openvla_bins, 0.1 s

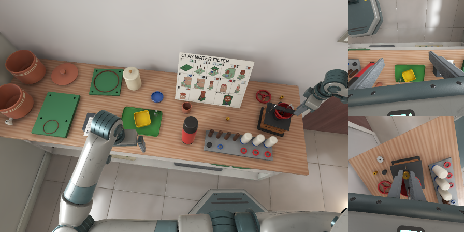R 596 -25 1037, 0 40 92, -62 72 -31, 19. L -189 130 852, 0 40 92, -100 1 0, 128. Base. Camera 1827, 0 -40 -92

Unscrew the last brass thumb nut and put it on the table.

128 127 126 128 128 128 1 128 128 128 128 128 128 255 128 128 128
